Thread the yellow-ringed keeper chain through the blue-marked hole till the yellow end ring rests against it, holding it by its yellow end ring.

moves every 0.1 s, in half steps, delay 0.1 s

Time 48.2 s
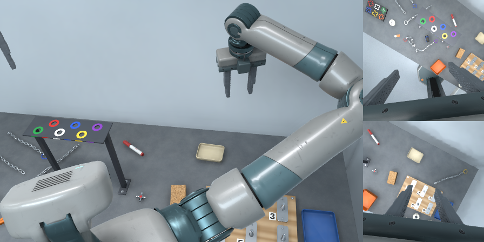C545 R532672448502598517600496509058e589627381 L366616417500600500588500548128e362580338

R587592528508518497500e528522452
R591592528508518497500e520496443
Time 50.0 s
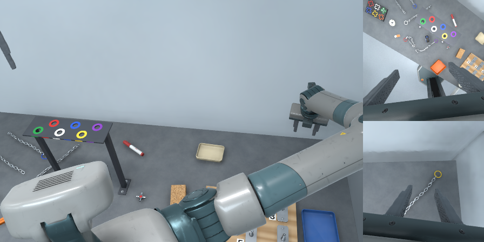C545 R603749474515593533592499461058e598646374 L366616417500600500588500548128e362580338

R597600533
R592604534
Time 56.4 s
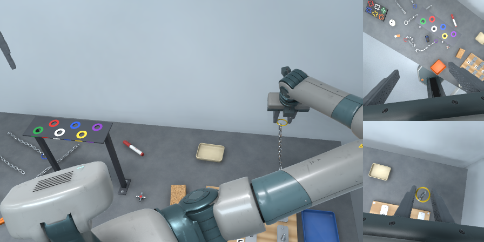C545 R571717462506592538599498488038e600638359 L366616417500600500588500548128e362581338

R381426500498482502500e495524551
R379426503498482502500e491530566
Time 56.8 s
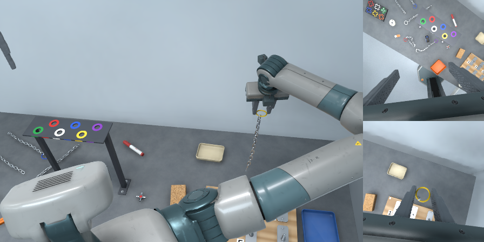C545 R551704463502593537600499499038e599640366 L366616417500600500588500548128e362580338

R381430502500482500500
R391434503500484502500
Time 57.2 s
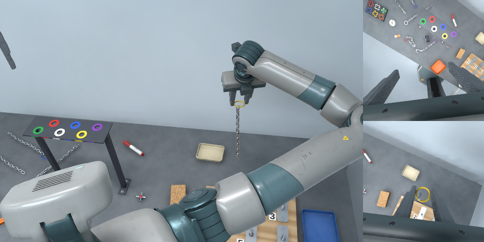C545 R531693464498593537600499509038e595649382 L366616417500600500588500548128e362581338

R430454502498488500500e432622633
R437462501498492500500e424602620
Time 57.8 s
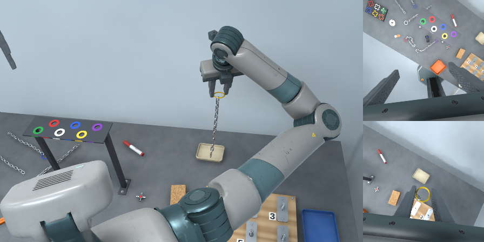C545 R515683465494593535598499518038e580671410 L366616417500600500588500548128e362580337

R439464498500490500500e463466539 Le507508509
R437460499500490500500e463462536
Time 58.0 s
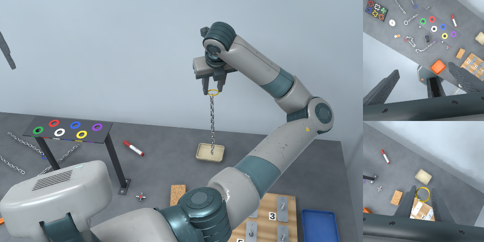C545 R509680465494594535598499520038e576669414 L366617417500600500588500548128e362580337

R425454500500488500500e452454543
R411446498500488500500e442446548
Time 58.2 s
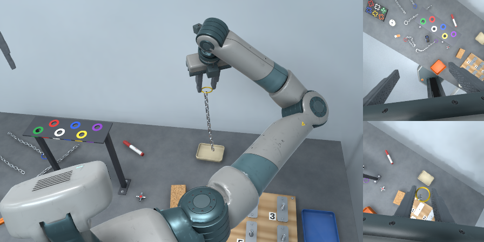C545 R504677465493594534597499523038e573666417 L366616417500600500588500548128e362580337

R397436500500486502500e427440555
R391430501500484502500e419434554
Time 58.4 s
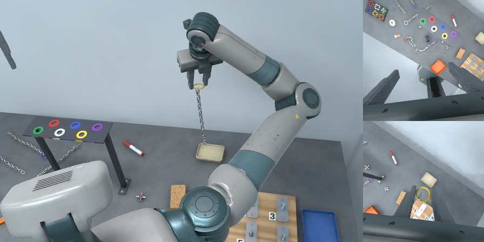C545 R497672466492594534596499527038e568661422 L366616417500600500588500548128e362580337

R387428504500482502500e416428548
R387428502500482500500e417422540
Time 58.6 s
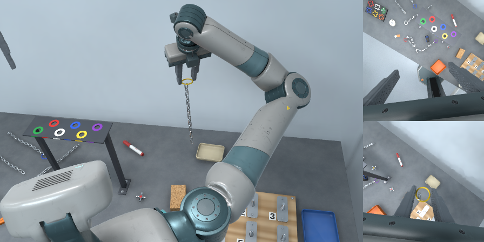C545 R487667466490594533595499531038e561656426 L366616417500600500588500548128e362580337

R385426502500482500500e419412529
R383426500500482500500e420398517
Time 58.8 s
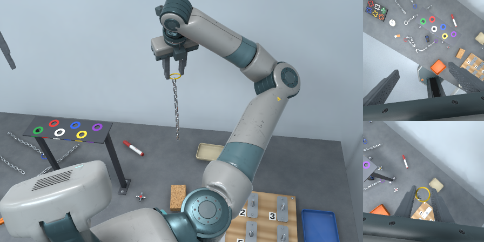C545 R478661467488594532593499536038e554649430 L366616417500600500588500548128e362580337

R379424501500482502500e420392507
R376426497500482502500e417388499
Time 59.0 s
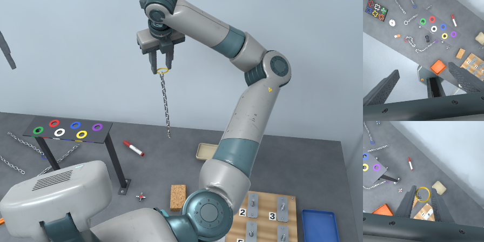C545 R468655467487594531591499541038e547641432 L366616417500600500588500548128e362580337

R377426499500482502500e412394494
R379428499502482502500e403414499
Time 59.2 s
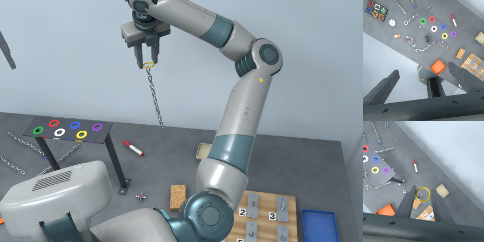C545 R458649467485594530589500546038e540631432 L366616417500600500588500548128e362580337

R381434502502486502500e393432503
R381440502e391434497
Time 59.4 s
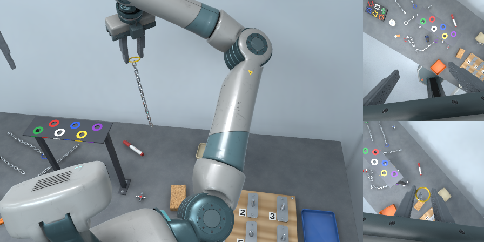C545 R447643468483594529586500551038e533623432 L366616417500600500588500548128e362580337

R379450505e388436491
R375458503e382444490
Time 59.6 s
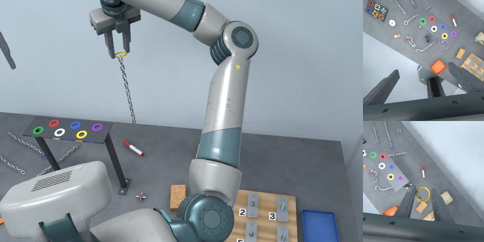C545 R437638468483594529585500552038e523617432 L366616417500600500588500548128e362580337

R369468502e372460494
R361478499e364472495
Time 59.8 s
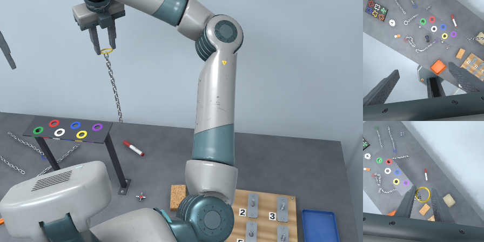C545 R427635469483594528585500553038e514612431 L366616417500600500588500548128e362580337

R357488500e357482492
R357494500e355488486
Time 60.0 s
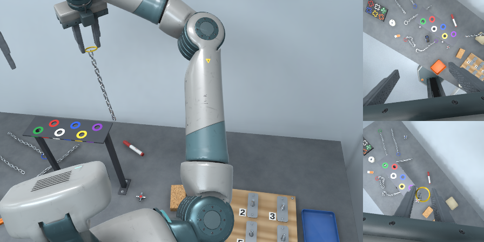C545 R415633469483594529585500553038e503609430 L366616417500600500588500548128e362580337

R365498501e360494481
R379498501e370500478
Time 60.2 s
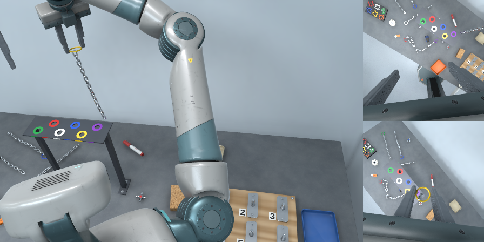C545 R403633470483594528585500553038e491607429 L366616417500600500588500548128e362580337

R399498502e388504475
R420498503e404506475
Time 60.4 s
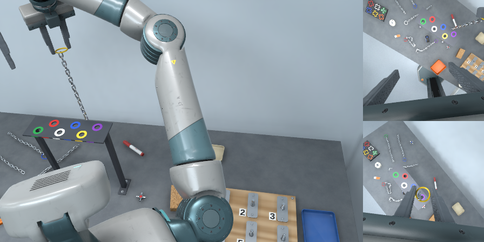C545 R393633470483594529585500553038e480607427 L366616417500600500588500548128e362580337

R440498502e422506479
R456500500e437506483
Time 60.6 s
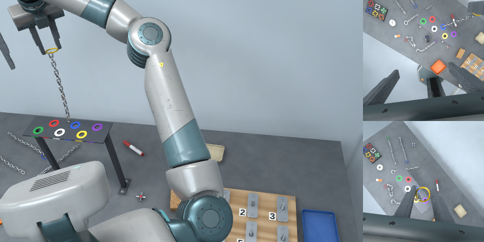C545 R386633471483594529585500553038e471607425 L366616417500600500588500548128e362580337

R471500498e458506488
Re473504494
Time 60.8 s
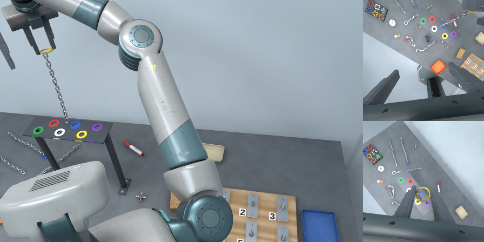C545 R382633471482594529585500553038e466607423 L366616417500600500588500548128e362580337

hold
R502496498
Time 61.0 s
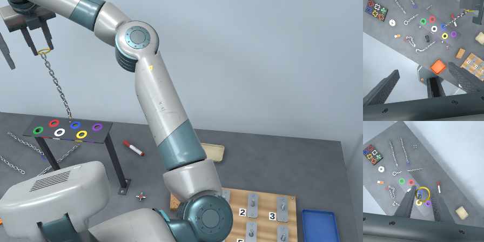C545 R381633471482594529585500553038e464607422 L366616417500600500588500548128e362580337

hold
hold
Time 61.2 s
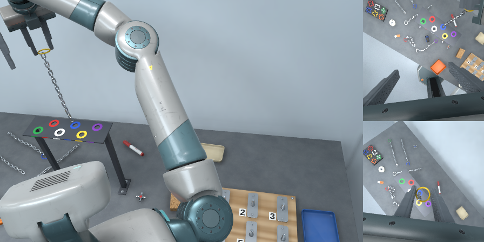C545 R381633471482594529585500553038e464607422 L366616417500600500588500548128e362580337

hold
hold
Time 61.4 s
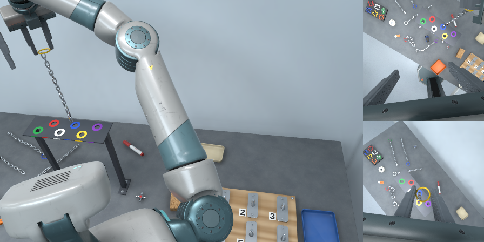C545 R381633471482594529585500553038e464607422 L366616417500600500588500548128e362580337

R503498495
R504500497
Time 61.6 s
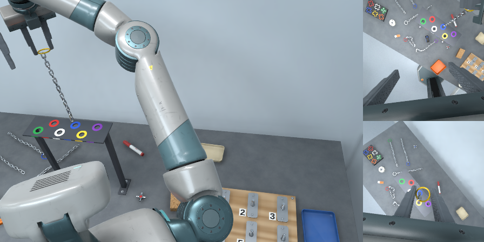C545 R381633471482594529585500553038e464607422 L366616417500600500588500548128e362580337

hold
R504498497
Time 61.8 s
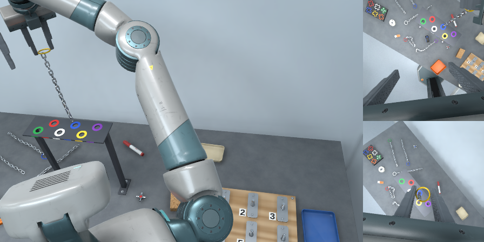C545 R381633471482594529585500553038e464607422 L366616417500600500588500548128e362580337

hold
hold
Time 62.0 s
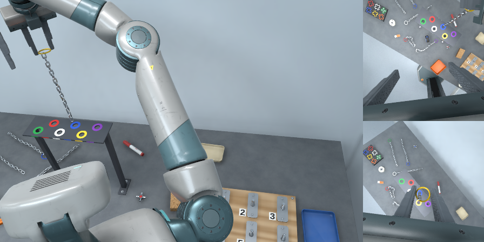C545 R381633471482594529585500553038e464607422 L366616417500600500588500548128e362580337

R501498496
hold
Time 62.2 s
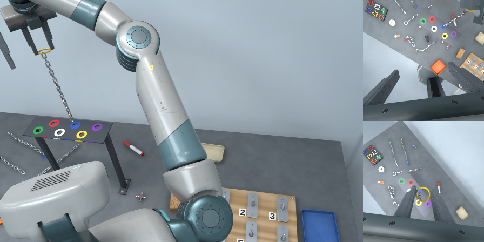C545 R381633471482594529585500553038e464607422 L366616417500600500588500548128e362580337

hold
hold
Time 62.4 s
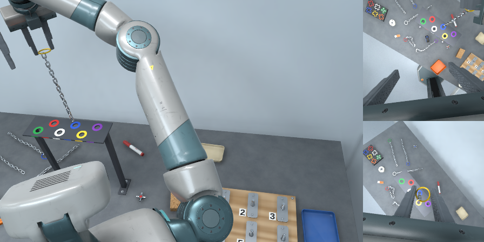C545 R381633471482594529585500553038e465607422 L366616417500600500588500548128e362580337

R501500496
R503502495
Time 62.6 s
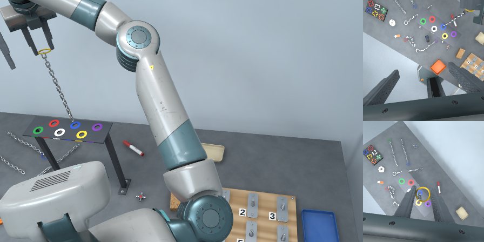C545 R381633471482594529585500553038e465607422 L366616417500600500588500548128e362580337

R504504497
R504506497
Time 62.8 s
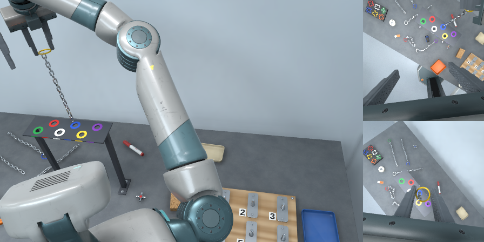C545 R381634471482594529585500553038e465607423 L366616417500600500588500548128e362580337

R504508497
R504508497
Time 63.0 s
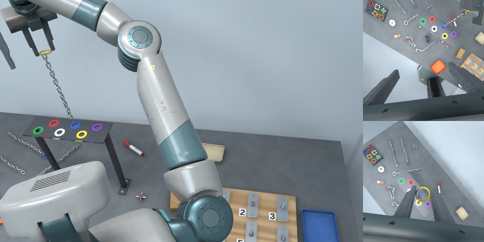C545 R382635471482594529585500553038e465608423 L366616417500600500588500548128e362580337

R504508497
R503508495
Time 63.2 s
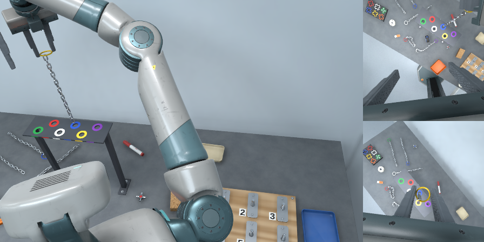C545 R382635471482594529585500553038e466608424 L366616417500600500588500548128e362580337

R501510496
R501512496
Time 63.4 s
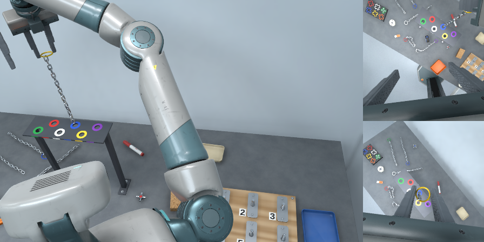C545 R382636471482594529585500553038e466608424 L366616417500600500588500548128e362580337

R502518498
R502526498
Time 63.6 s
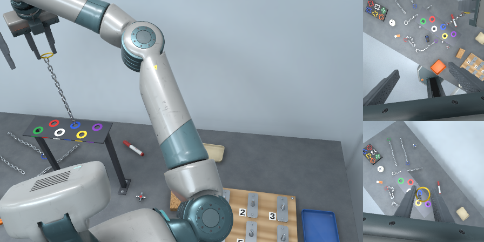C545 R382638471482594529585500553038e467609425 L366616417500600500588500548128e362580337

R502542498
R502558498
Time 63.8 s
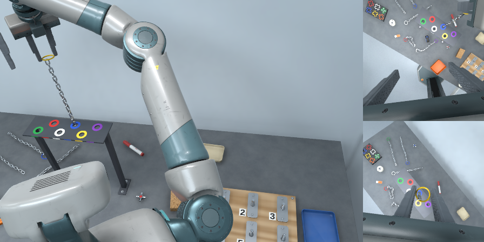C545 R382640471482594530585500553038e468610426 L366616417500600500588500548128e362580337

R501578496502498502500e526534531
R504592497505498503500
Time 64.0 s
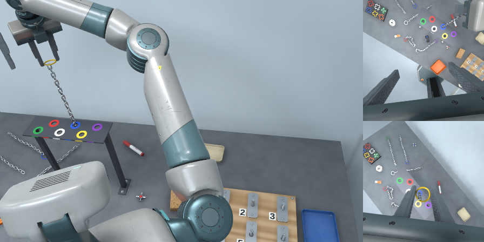C545 R382645471482594530585499553038e469612428 L366616417500600500588500548128e362580337

R503606495507498505500
R504612497507500505500
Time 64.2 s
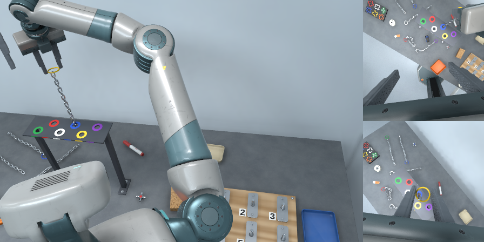C545 R382654472481593531585499553038e473615430 L366616417500600500588500548128e362580337

R501616496507500505500
R501616496509500507500e529556532
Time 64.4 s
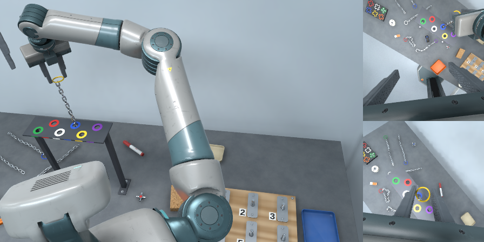C545 R382664472480592533585499553038e477619434 L366616417500600500588500548128e362580337

R501618496509500507500e526558531
R501616496509500507500e524556527
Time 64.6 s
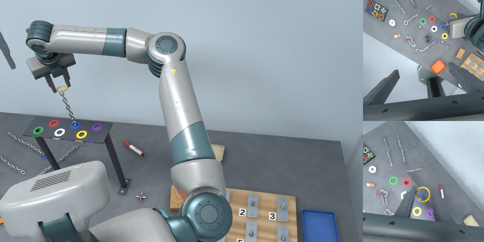C545 R382674472478591536585499553038e480624437 L366616417500600500588500548128e362580337

R501616496507500507500e518560526
R501614496509500505500e513560522
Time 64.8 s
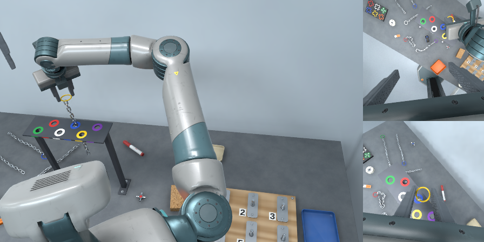C545 R382684472477589539585500553038e482629439 L366616417500600500588500548128e362580337

R501608496509498505500e507556519
R499594496507498505500
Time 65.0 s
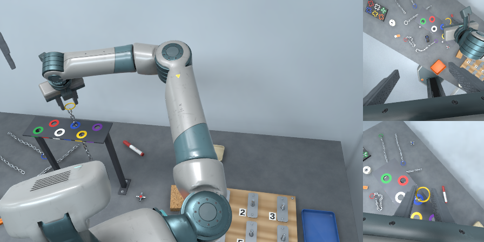C545 R382694471475588541585500553038e484633441 L366616417500600500588500548128e362580337

R502576498505500505500
R501558496505500503500
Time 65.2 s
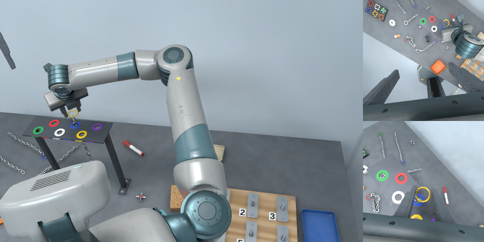C545 R382702472474587542585500553038e485638442 L366616417500600500588500548128e362580337

R501538496
R501524496
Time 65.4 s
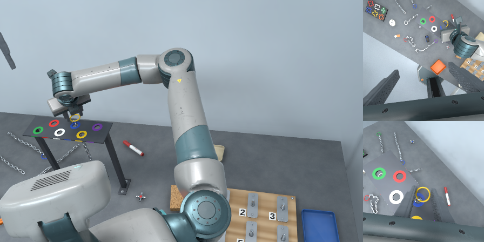C545 R382707471473586543585500553038e485641443 L366616417500600500588500548128e362580337

hold
R500502498
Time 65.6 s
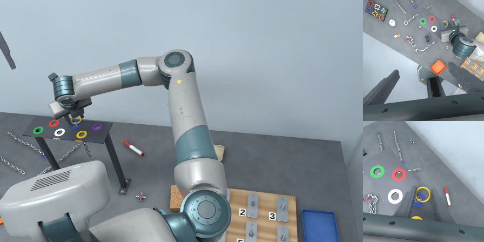C545 R382709471473586544585500553038e485643444 L366616417500600500588500548128e362580337

hold
hold
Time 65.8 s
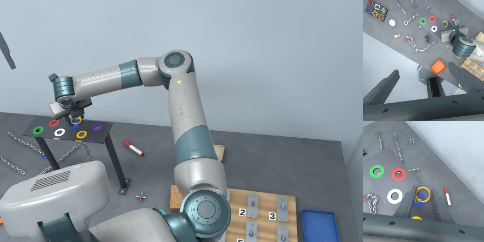C545 R382709471473586544585500553038e485643444 L366616417500600500588500548128e362580337

hold
hold
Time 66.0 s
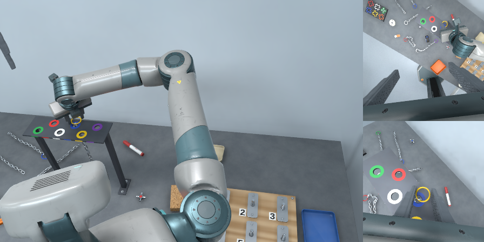C545 R382709471473586544585500553038e485643444 L366616417500600500588500548128e362580337

hold
hold
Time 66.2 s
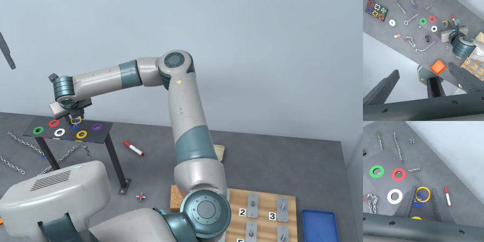C545 R382709471473586544585500553038e485643444 L366616417500600500588500548128e362580337

hold
hold
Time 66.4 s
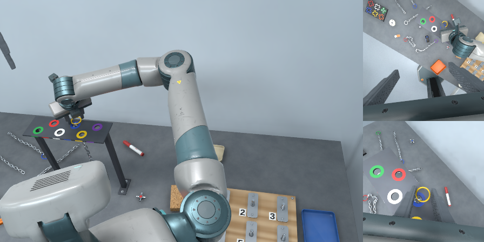C545 R382709471473586544585500553038e485643444 L366616417500600500588500548128e362580337

hold
hold
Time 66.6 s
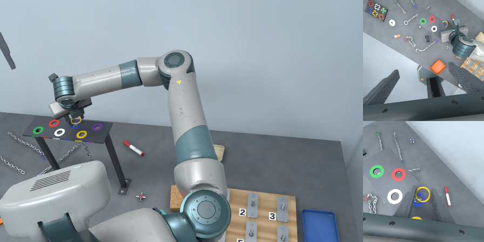C545 R382709471473586544585500553038e485643444 L366616417500600500588500548128e362580337

hold
R499500496
R499502496502500500520
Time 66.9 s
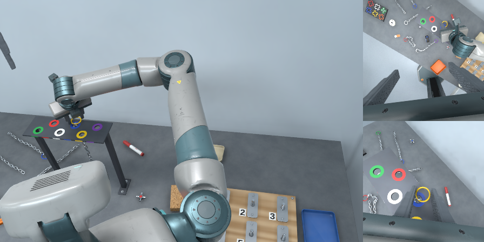C545 R382709471473586544585500553038e485643444 L366616417500600500588500548128e362580337

hold
R502500498
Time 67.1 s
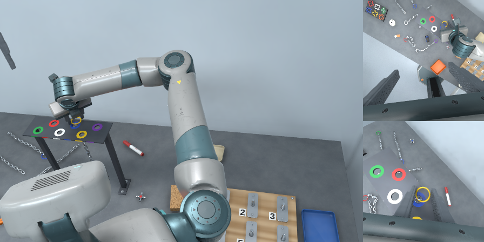C545 R382710471473586544585500553040e485643444 L366616417500600500588500548128e362580337

R502500498
R501498496
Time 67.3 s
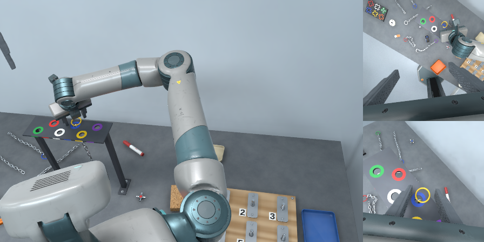C545 R382710471473585544585499553058e485643444 L366616417500600500588500548128e362580337

R505486491
R510470482
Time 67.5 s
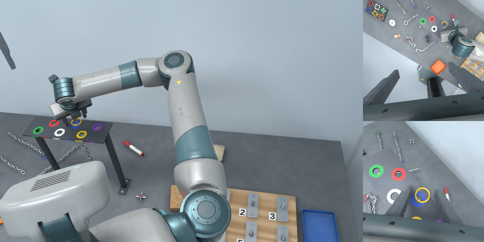C545 R382710471473585544585499553058e485643444 L366616417500600500588500548128e362580337

R518444469
R524424458e523456491
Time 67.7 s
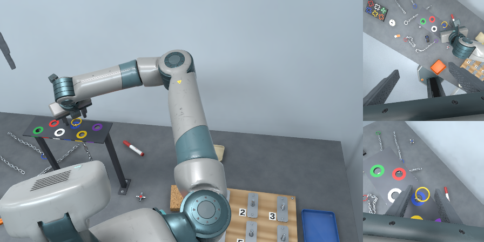C545 R383708471473585544585499553058e486642444 L366616417500600500588500548128e362580337

R531406447e526442486
R534398443e528440484
